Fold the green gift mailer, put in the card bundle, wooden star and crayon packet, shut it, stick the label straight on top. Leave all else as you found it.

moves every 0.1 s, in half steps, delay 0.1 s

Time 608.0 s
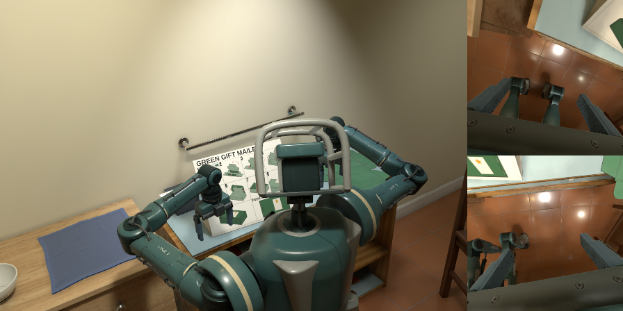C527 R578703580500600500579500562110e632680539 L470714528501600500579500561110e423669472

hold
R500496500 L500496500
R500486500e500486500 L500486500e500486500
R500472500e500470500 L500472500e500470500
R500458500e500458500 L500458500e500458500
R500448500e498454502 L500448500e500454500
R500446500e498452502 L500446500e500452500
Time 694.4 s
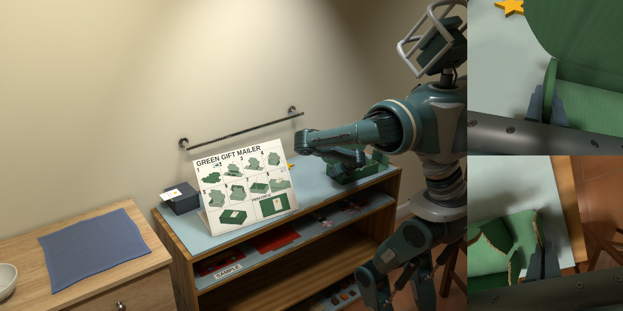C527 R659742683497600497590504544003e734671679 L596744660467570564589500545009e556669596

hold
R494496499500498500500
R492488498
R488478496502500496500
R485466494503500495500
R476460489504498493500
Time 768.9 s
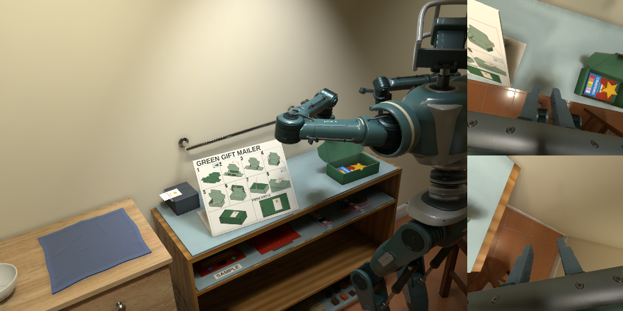C527 R664688712526575561521434572040e725649685 L569683626484594530586498551020e536631548

R475500491 B500492494
R480500493500498500500 B500494495
R484500493 B500495496
R490500496 B500497497
R492500497 B500498498
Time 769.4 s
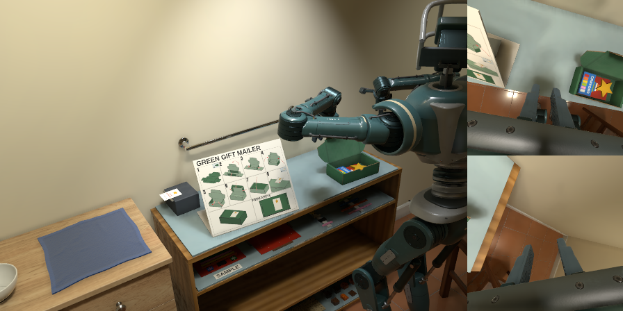C527 R665688712526575561521434572040e725649686 L573683629484594531587498550020e538631551

hold
hold
hold
R500500500 E507501
E530504
E563509
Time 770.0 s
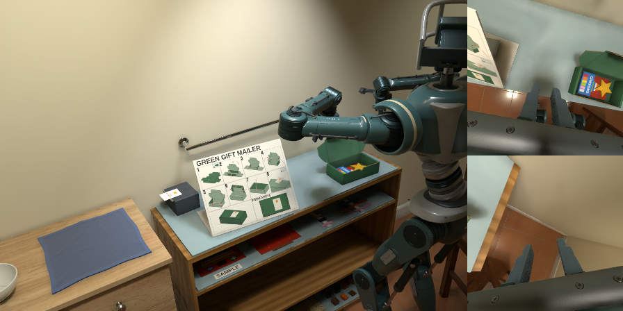C527 R664689711526575561521434572040e725650686 L573683630484594531587498549020e538631552

E598514
E624517
E636519
E631518
E610515
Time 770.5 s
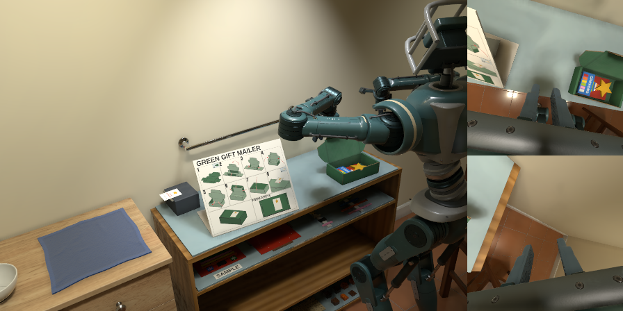C527 R664689711526575561521434572040e725650686 L573683630484594531587498549020e538631552

E575510
hold
hold
hold
hold
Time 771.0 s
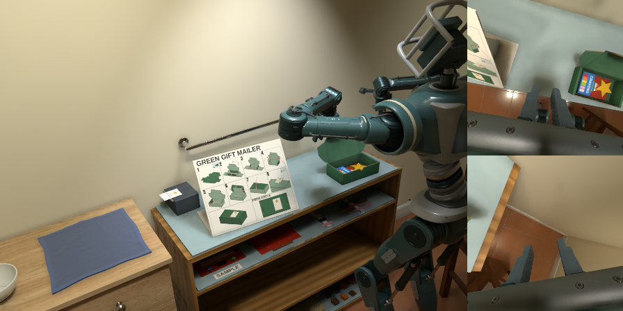C527 R664689711526575561521434572040e725650686 L573683630484594531587498549020e538631552

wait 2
R496502498497498501500 L500502504500504500520
R481514492482482504500e509486500 L506512523497526501500
R467528485464466508500e521480500 L509522546494550499500
R460534481455458512500e524494497 L513528557492562498500
R459534478453458511500 L512530558494564499500
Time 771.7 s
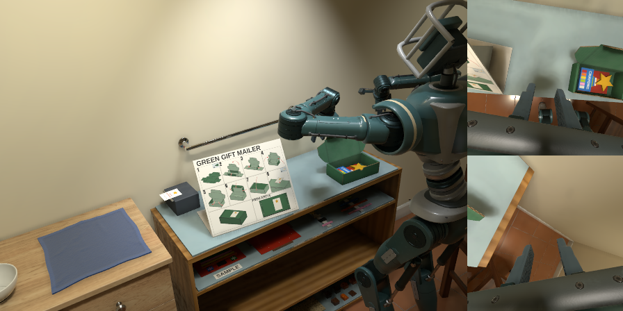C527 R660692709514585550511448585040e728648686 L575686636492595531596499528040e538632558

R458532477453458511500 L512530558494566499500
R459532476453456511500 L513528557494564499500
R459532476452456513500 L513528557494566499500
R461530475452456513500 L511528556493566501500
R462528473453456511500 L511528556493566501500
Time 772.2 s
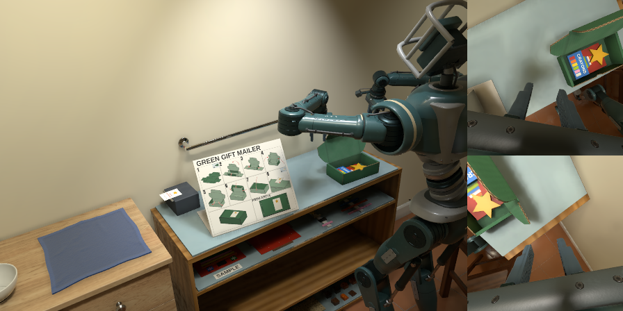C527 R650700704493598516482483597040e728651686 L578693649508596525597498476040e539635569

R466526475458460511500 L511528556494564499500e519510567
R479516484473474508500e479524498 L510528553494564499500
L508528552494564499500
L510528553494566499500
L508526549496562500500
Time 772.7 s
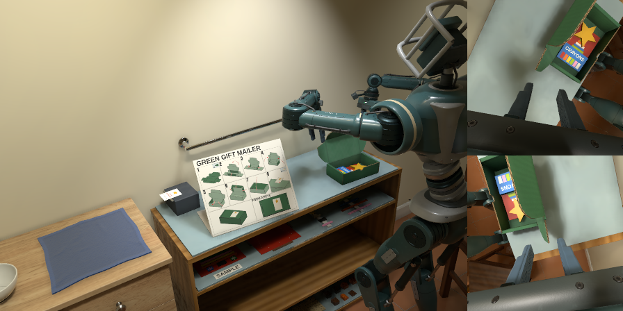C527 R643705699484597483457509590040e723657685 L581701665521597509564493423040e548640592

L504516531497538501500
R500500500 L501506512499514502500
hold
hold
R496526495498498499496 L506524501501500498496
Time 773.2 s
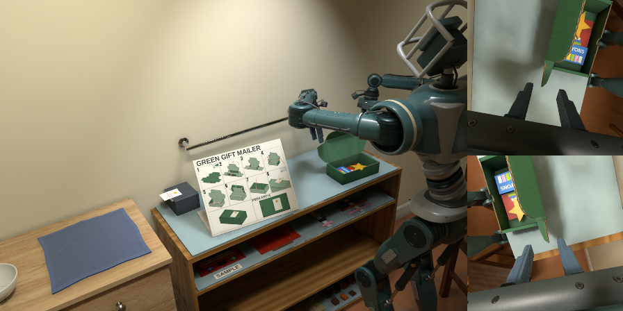C527 R643705699484597484457508590040e723657685 L582704670522597501544491411040e551642598

R492552489498496499500 L515548501
R490566488498496499495 L517562502499502497495e510524512
R492558489500498500495 L515556501
R499534486502500501495 L511536492500500500495
R504512480502500501495 L511514483
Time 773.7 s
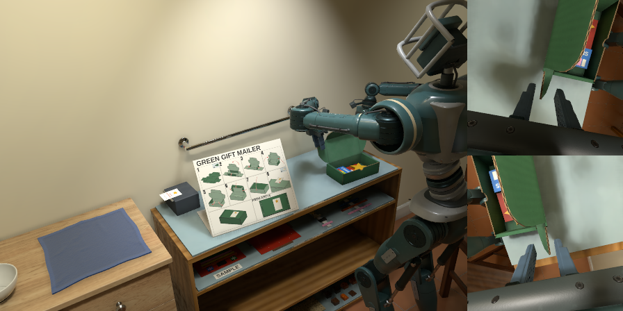C527 R642716697485597482455509589031e721661684 L585715671524597501543490410032e553647599

R509498480502502501495 L511498479504500502495
R510498481502500501495 L511496479504500502500
R507498488502500501495 L507498488502500501495
R503500495502500501495
R500500500500500500495 L500500500500500500495
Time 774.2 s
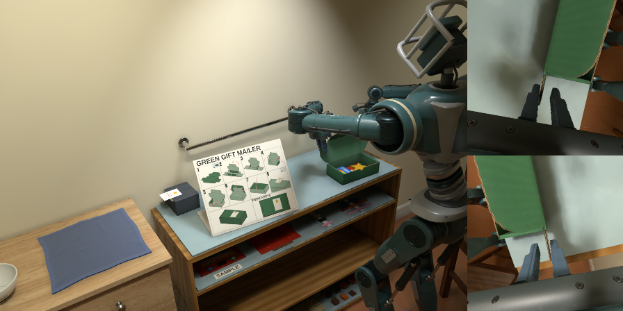C527 R643717693484597484455507589019e725662684 L588716666523597503544493410017e551647596

R500500500500500500495 L500500500
R500500500500500500496 L501500498500500500497
R500500500500500500497
L500500500500500500497
R500500500500500500497
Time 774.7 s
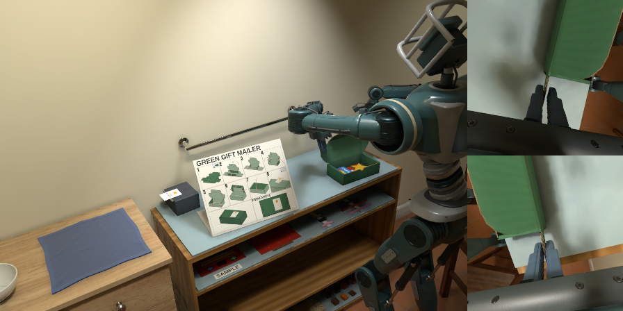C527 R643717693484597484455507589006e725663684 L588716666523597503544493410009e551647596

L500500500500500500497
hold
hold
R498500499500504500500 L500500500500496500505
R501498494503526499505 L503500495501474503500
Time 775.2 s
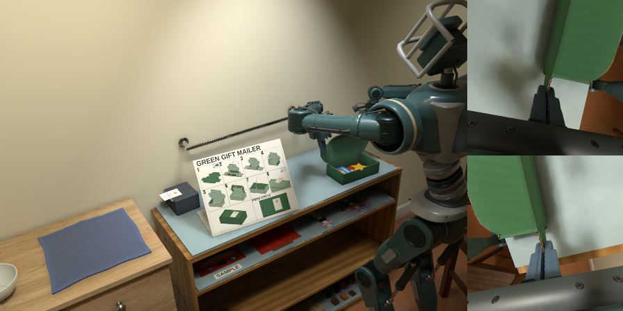C527 R643717693484597484455508589003e725663684 L588716666523597503544493410002e551647596

R506498485506552501500 L509500487503450504500
R506498476509574500500 L517500482505426507500e483484473
R503500472508588502500 L522500480506412506500e489482483
R498500470506596501500 L526500482504406505500e494488490
R496502469505596503500 L528502486505406503500e501492503
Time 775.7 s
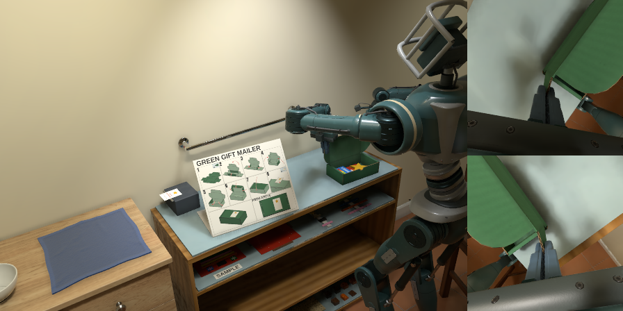C527 R644717688480598499503502600003e730664682 L590716663514598515581498441002e548644591

R491502470504598505500 L530502491506404501500e508496515
R487504470504600505500e464524499 L532504495507402499500
R484502475503594506500e454520498 L531502501507406499500
R484504480503582506500 L529504502508418498500
R489508483510558512500 L522508498515444501500
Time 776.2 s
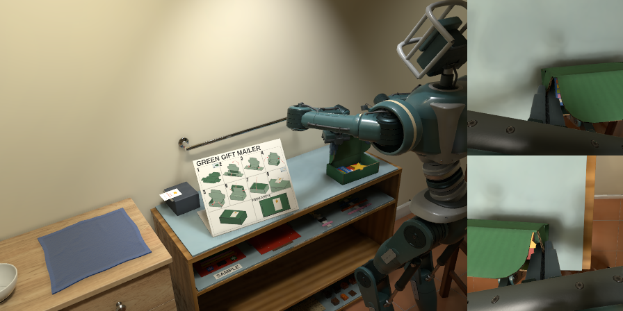C527 R642717681485597520578499562003e724669682 L597716660493597524597501523002e550644596

R497512480521534516500 L519510490526468507500
R505518478534512521500 L517518482537488515500
R511524476545502522500 L517524477546498520500
R511530474552500526500 L515530476550500525500
R511534476554500527500 L514534478552500526500e516566504
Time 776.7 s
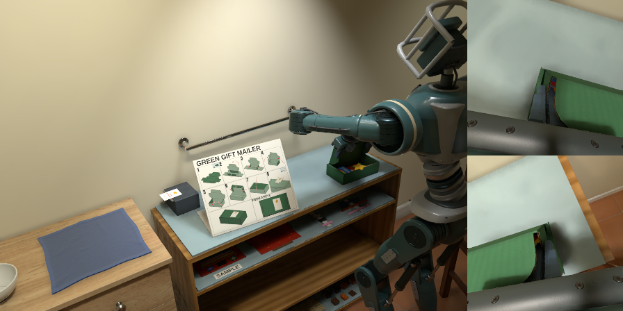C527 R642721677479586547593503537003e723676679 L601720657476585546587498549002e552650597

R509536480554498527500 L513536480552502526500e527570510
R507534483551496523500 L513534484549504526514e534570513
R505524487535496514500 L511524488534504518500
R502512492 L507508490
R501504498503500499500 L511488479
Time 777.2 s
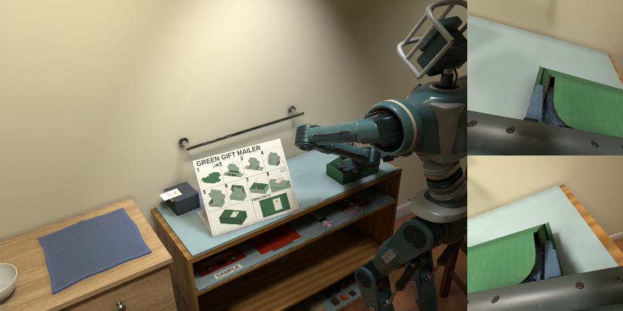C527 R644728672463550578591505540003e725687671 L604728653462550577588495547017e558667599

L520474458
L499474447e480506469
L464482449500502500535e455502428
L453478468483522507500e435470406
L471462496465548515500e434416424
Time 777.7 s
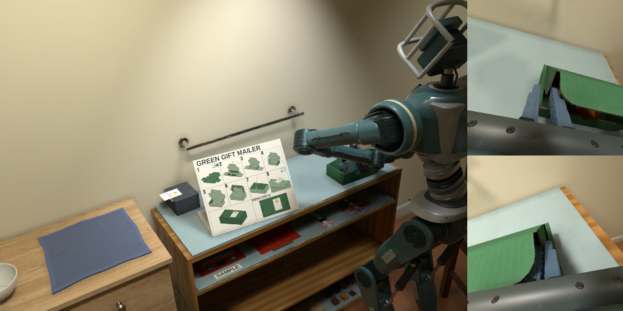C527 R644729672463550578591505540003e725687671 L601723642463552577589496545024e550666587

R500502500 L490450510454564518500e447372451
L498452512449568518500e468356471
Re497500501 L505460512449566518500e490360490
L514464516450566517500e504384505
L521472520450564517500e520398526
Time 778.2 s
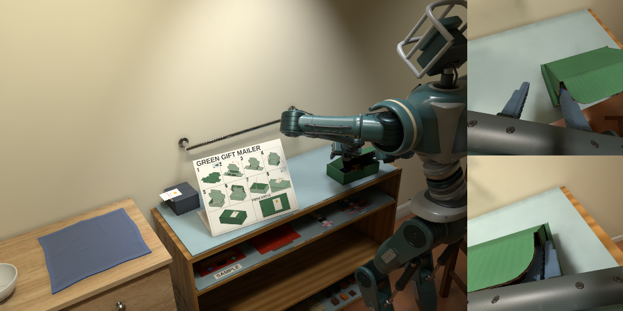C527 R644729672463550578591505540003e725687671 L599712644491575565598518493052e542639580

L526478523451564515500e541402551
L535486528450564517500e559414577
L544494533449566518500e569442591
L560506537449568518500
L571518538449568518500
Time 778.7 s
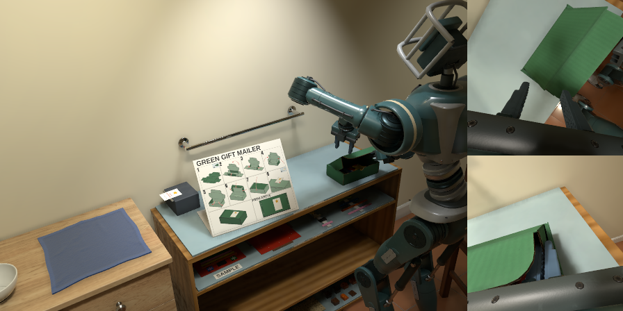C527 R644729672463550578591505540003e724687672 L609707652505597523568513428052e559616600

L562518529461552513500
L532510513481526506500
L505504503496506500500
hold
R500502500500500500490
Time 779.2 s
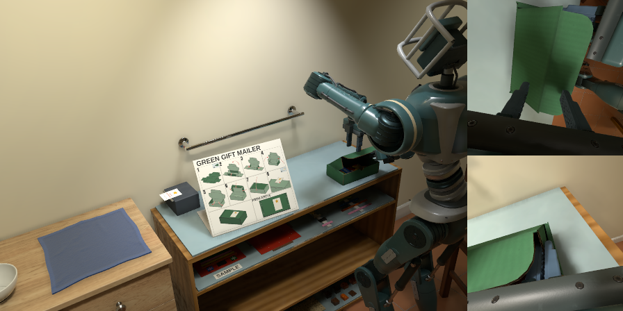C527 R644729672463550578591505540003e724687672 L619710656501600500543500410052e569620612

L500510496495498497500
R500502500500500500514 L503528490484496492500
R500500500 L503530490482494491500
R501498498 L501516494
R509488482
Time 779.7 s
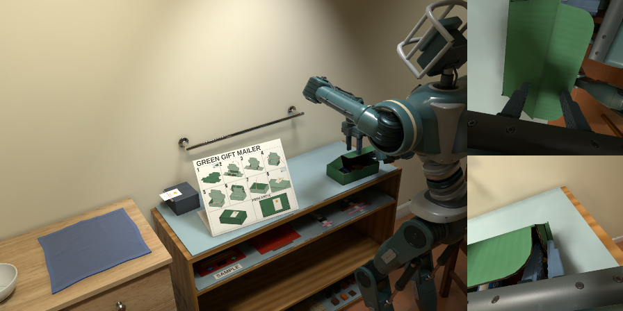C527 R644729672463550578591505541014e725687672 L619714655505600492545490411051e568625613

R521474461e496504495
R540472467
R560480498500500500484 L500502500
R552498521488494498500
R520508526466482495500
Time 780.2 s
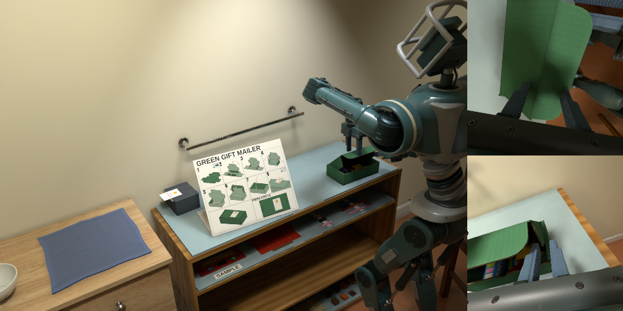C527 R654724667463551578591505541013e734684672 L619714655506599491546489412051e568626613

R492514523453472495500e567416527
R485514519449468493500
R475520516451470494500
R462530516456476497500
R462536511470484497500 L500504500505500503500
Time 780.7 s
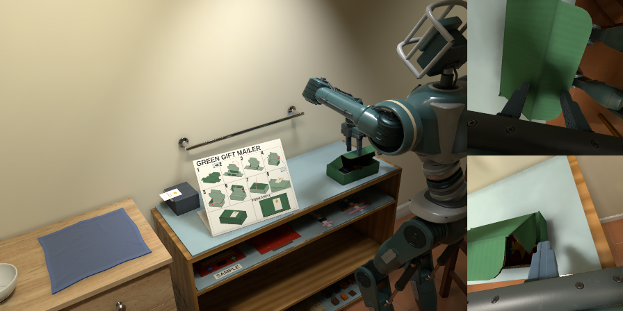C527 R652727672452575545581519555000e745668676 L619714655506599491546489412051e568626613

R479536505487492500500 L499510502516500508500
R496528500 L499518502521500511500e512480504
L498526504518502509500e514488508
L495534509516502508500
L492536514518500509500
